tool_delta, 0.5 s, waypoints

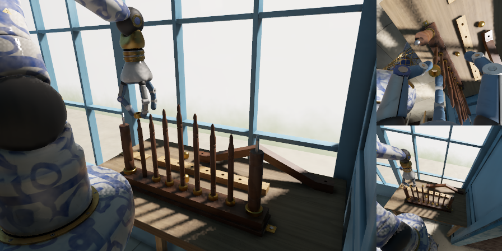R -153 216 742, 1 100 0, 100 -1 2, 56, tips 0 -24 146, 55 31 147, -18 10 147. Base. Camera 473, -1 34 94, 100 4 0

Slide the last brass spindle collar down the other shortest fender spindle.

R501500525519468500484t500505499i500500500m504494497
